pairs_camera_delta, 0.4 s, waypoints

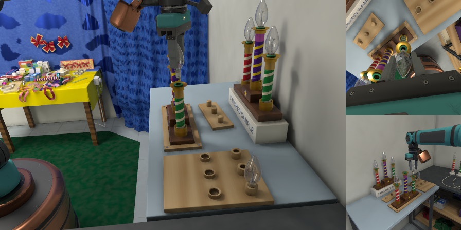R 11 -141 694, 7 89 45, -37 44 -82, 35. Camera 430, -6 -89 -45

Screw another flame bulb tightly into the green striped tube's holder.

position x=-1 y=+9 z=+6 rotation rx=+0.1 ry=+0.0 rz=+0.1 grip=-2
